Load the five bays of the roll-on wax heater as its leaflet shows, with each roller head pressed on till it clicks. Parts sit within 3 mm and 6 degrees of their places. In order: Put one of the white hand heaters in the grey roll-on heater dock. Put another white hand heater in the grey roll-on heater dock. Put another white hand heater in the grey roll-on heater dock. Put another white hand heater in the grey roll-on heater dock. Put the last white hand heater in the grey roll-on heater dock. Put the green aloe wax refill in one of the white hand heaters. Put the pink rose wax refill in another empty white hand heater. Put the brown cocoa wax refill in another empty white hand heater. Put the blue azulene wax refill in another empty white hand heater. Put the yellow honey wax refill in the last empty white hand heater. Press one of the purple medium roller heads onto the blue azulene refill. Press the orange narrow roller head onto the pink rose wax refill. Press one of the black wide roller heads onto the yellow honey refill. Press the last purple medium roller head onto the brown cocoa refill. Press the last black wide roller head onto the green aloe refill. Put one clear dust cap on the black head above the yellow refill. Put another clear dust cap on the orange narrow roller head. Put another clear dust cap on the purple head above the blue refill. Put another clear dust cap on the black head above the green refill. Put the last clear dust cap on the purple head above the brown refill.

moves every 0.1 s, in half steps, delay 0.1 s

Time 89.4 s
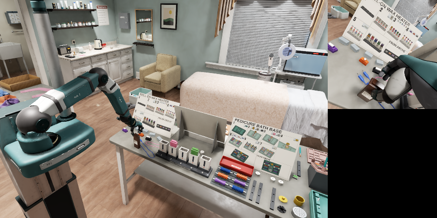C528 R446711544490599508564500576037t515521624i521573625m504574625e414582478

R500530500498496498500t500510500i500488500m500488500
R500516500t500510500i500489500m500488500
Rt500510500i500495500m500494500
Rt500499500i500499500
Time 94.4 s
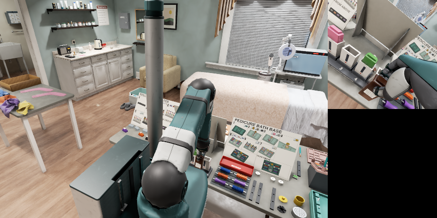C528 R553700469489599505553502585019t515529624i521562625m504563626e531568405

B520500505
B513500503
hold
hold
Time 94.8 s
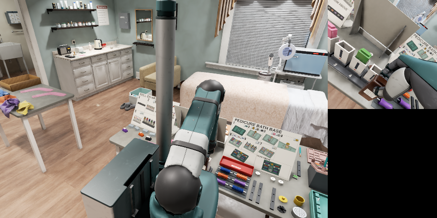C528 R558700467489599504553502585019t515529624i521562625m504563626e536568403

hold
hold
hold
R500484500
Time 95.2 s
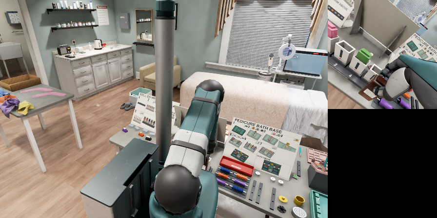C528 R557700467490599504552502585019t515529624i521562625m504563626e536568403

R500466502t502517495
R504438509
R509420519
R518422545
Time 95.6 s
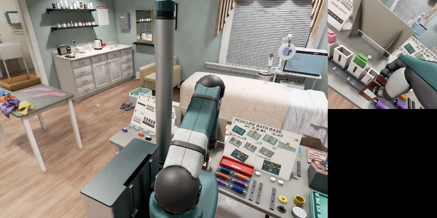C528 R558689469490599505553502585019t515529624i521562625m504563626e535560400

R526442566500498498500
R529474570502498498500
R524504557
R514522532
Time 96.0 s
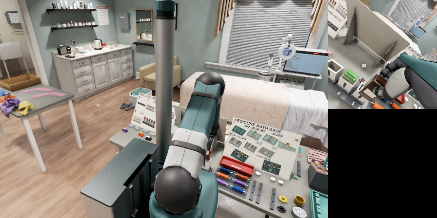C528 R563683482490599505552501586019t515529624i521562625m504563626e535562401

R504530509
R500538500
R500546498
R502554498
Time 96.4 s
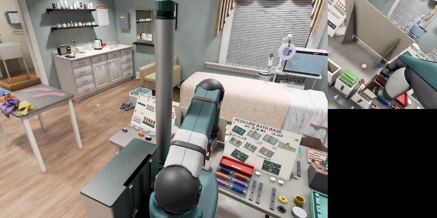C528 R564691483490599505552501586019t515529624i521562625m504563626e536569404

R502556500
R500556498
R498552498
R500542500
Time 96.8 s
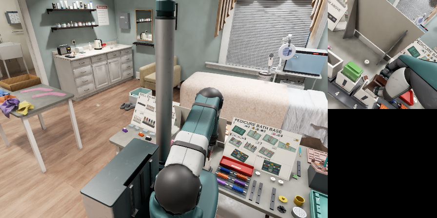C528 R564702483490599505552501586019t515529624i521562625m504563626e537579407

R500530500
R500516498
R500504498
hold
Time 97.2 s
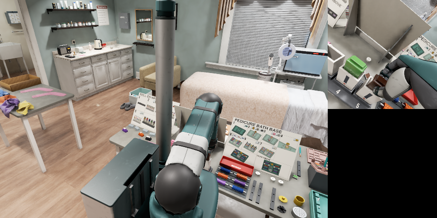C528 R564707483490599505552501586019t515529624i521562625m504563626e538582407

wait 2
Rt502513496i500491497m500495498
Rt501505499i500497499m500498499
Rt500499500i500501500m500501500
Rt500497500i500503500m500503500
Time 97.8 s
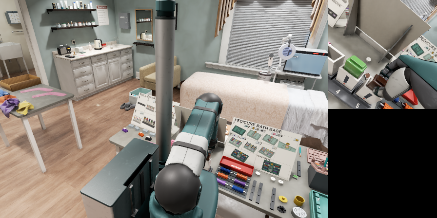C528 R564706484490599505552500586020t515528624i521563625m504563626e538582407

Rt500495500i500505500m500505500
Rt500492500i500510500m500510500
Rt500495500i500507500m500507500
hold
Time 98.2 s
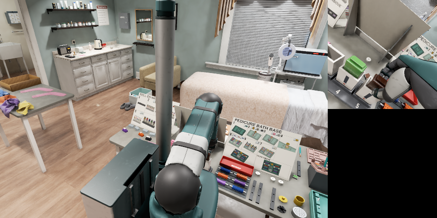C528 R564706484490599505552500586034t515522624i521571625m504571626e538582407

hold
hold
R500484500
R502466498t500496500i500504500m500504500
R508442488502504500500
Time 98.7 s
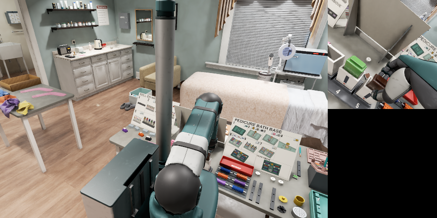C528 R564704484491599505552500586038t515520624i521573625m504573626e537579407

R520432474504510501500
R541452448507520505500
R559482424509530506500i500501500
R565502411512534508500
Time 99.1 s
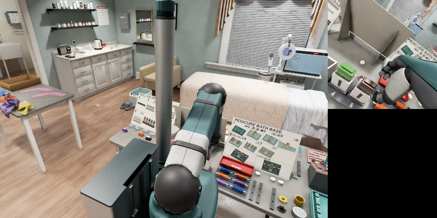C528 R570694476489599510560498580045t515517624i521577625m504577626e541569401

R565508407514534508500
R558510406514534508500
R556510405514534508500
R552510403513534506500
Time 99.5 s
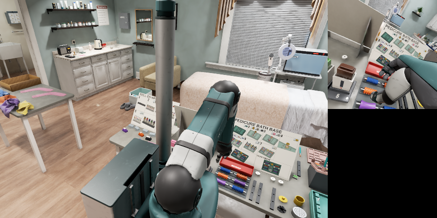C528 R583695458488597523578495562046t515517624i521577625m504577626e550566395

R547510402515534505500
R543512401515534505500
R539512400515534505500
R533512399515534505500
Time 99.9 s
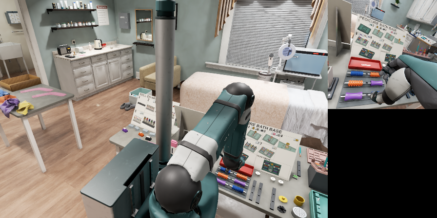C528 R592697439491593536591493540046t515517624i521577625m504577626e558566388

R529512399517534505500
R525512400517534503500
R521510401517534503500
R515510402517534503500
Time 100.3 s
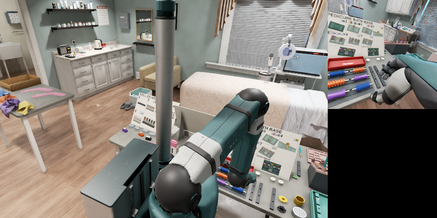C528 R598699419498587549598493516046t515517624i521577625m504577626e567569380

R509512401519534503500
R505512402518534501500
R503512402518534501500
R497512405518532501500
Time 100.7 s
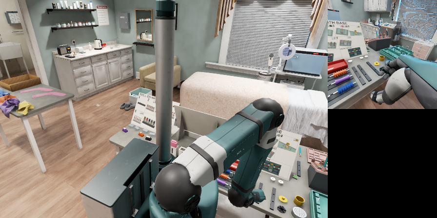C528 R600701400510580559599495491046t515517624i521577625m504577626e575575372

R494512408518532501500
R490512410518532501500
R487512417518530499500
R488510435514524498500
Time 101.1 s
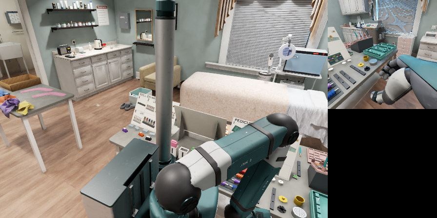C528 R599703381524572565595498468046t515517624i521577625m504577626e583584363

R490506457510516498500
R496502478
R499502492
R500500500500500500500
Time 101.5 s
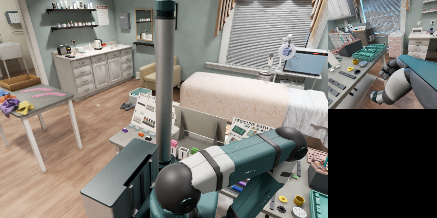C528 R598704374531568567591500459046t515517624i521577625m504577626e585588359

R500500500
hold
B496500499
B488500497
B479500495
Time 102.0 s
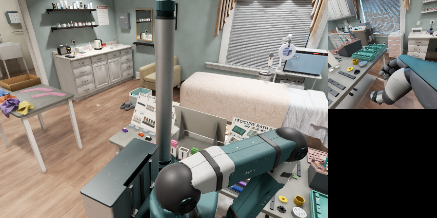C528 R598704374531568567591500459046t515517624i521577625m504577626e583588360

B470500493
B461500491
B453501489
B447501488
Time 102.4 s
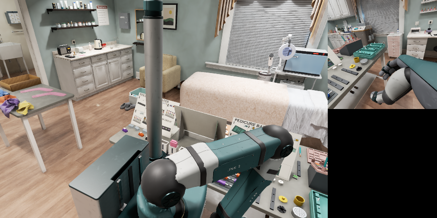C528 R586704378532568566590500457046t515517624i521577625m504577626e570588364

B442501488
B436501487
B432501485
B429501485
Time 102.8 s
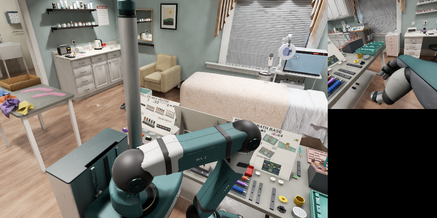C528 R565704385535568565588500453046t515517624i521577625m504577626e548588372

B427501484
B426501484
B426501484
B428501484
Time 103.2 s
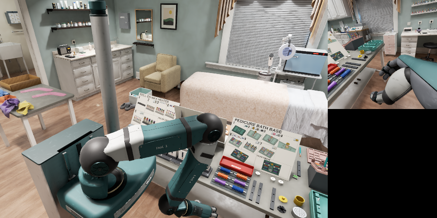C528 R540704395538568563586500449046t515517624i521577625m504577626e522588383

B431501485
B435501486
B439501487
B445501488
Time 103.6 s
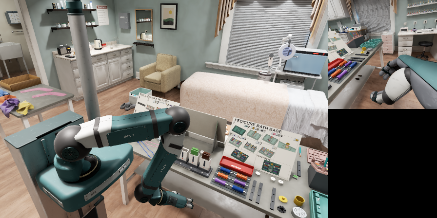C528 R517704405540568561584500445046t515517624i521577625m504577626e499588394

B452501490
B460500492
B467500494
B476500495
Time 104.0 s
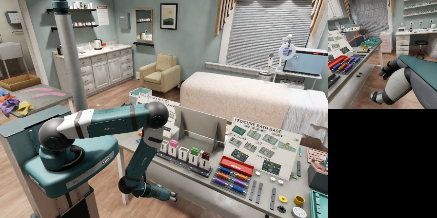C528 R502704413542568560582500443046t515517624i521577625m504577626e485588402

B484500496
hold
B497500498
B496500496
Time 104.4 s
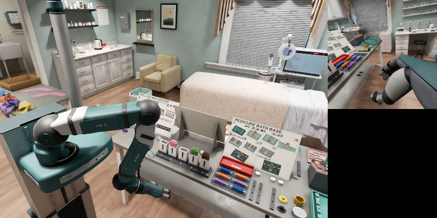C528 R497704415543568560582500442046t515517624i521577625m504577626e481588403

B491500494
B487500491
B483500489
B480500486
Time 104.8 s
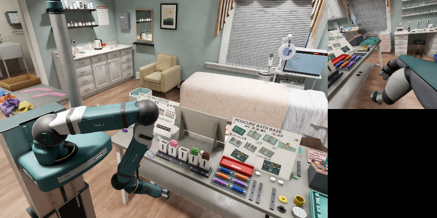C528 R494704416544568559581500441046t515517624i521577625m504577626e477588404

B476501484
B472501481
B468501480
B465501479
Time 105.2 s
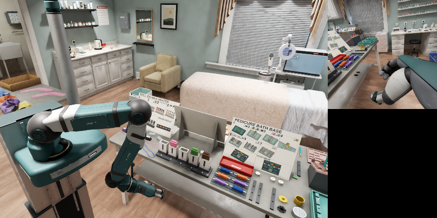C528 R487704416547568557578500437046t515517624i521577625m504577626e468588406

R500500498 B461501476
B458501474
B455501471
B452501468
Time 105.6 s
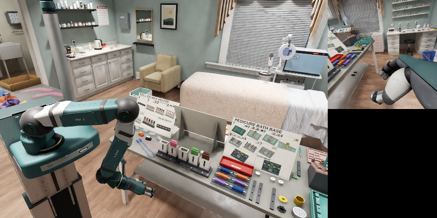C528 R475704419551568553573500431046t515517624i521577625m504577626e455588410

B448502466
B445502464
B443502464
B440502462
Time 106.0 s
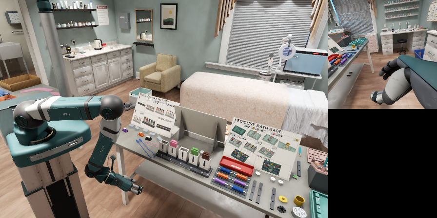C528 R459704423556568548565500424046t515517624i521577625m504577626e439588417

B437502459
B435503458
B433503456
B431503456
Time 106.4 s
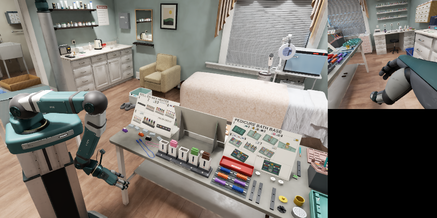C528 R441704431561568541556500417046t515517624i521577625m504577626e419588427

B429503456
B427503453
B426504452
B425504451
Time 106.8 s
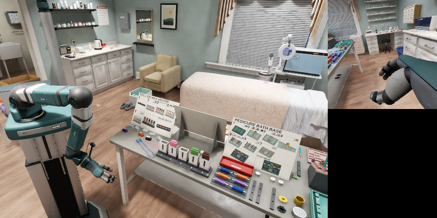C528 R422704442566568532544500410046t515517624i521577625m504577626e400588441

B423504451
B423504452
B422504450
B421504450
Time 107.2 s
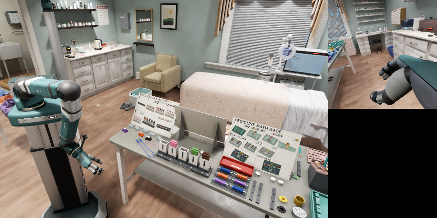C528 R403704457570568522531500405046t515517624i521577625m504577626e381588460

B420504449
B420504449
B420504449
B420504449
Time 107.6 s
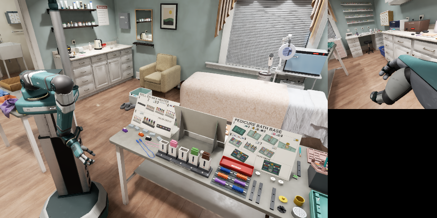C528 R386704475573568511516500401046t515517624i521577625m504577626e365588481

B421504449
B421504449
B422504450
B423504451
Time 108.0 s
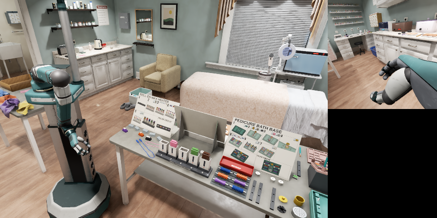C528 R372704496574568500501500400046t515517624i521577625m504577626e352588504

B424504452
B424504453
B426504454
B428503456
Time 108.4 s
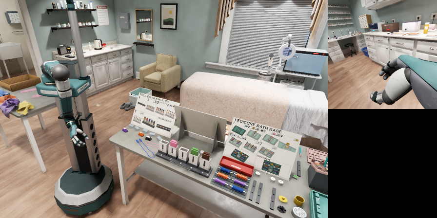C528 R362704517573568490486500401046t515517624i521577625m504577626e343588528

B430503457
B431503457
B434503459
B436502461
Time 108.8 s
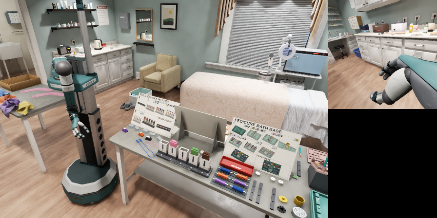C528 R355704537571568480473500404046t515517624i521577625m504577626e338588551

B439502463
B441502464
B443502465
B446502467
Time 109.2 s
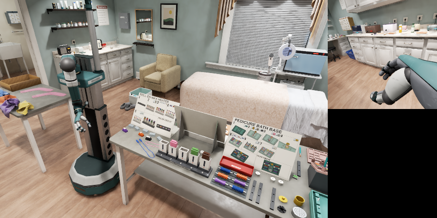C528 R352704556568568472462500407046t515517624i521577625m504577626e337588571

B450502469
B453501471
B456501474
B459501475
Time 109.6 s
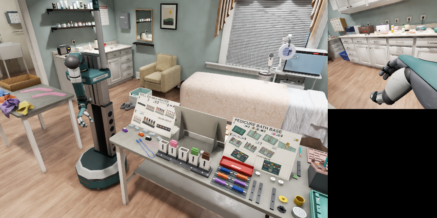C528 R351704571565568466454500411046t515517624i521577625m504577626e337588587

B463501477
R500500498 B466501479
B470501482
B473500485
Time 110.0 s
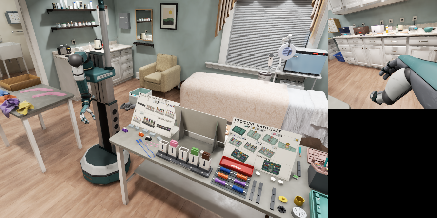C528 R351704583562568461448500415046t515517624i521577625m504577626e338588599

R500500500 B477500488
B480500489
B484500489
B488500492
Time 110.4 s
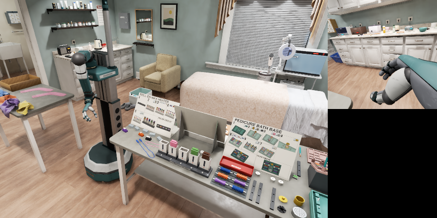C528 R352704590561568459445500417046t515517624i521577625m504577626e340588606

B492500494
B496500495
hold
hold
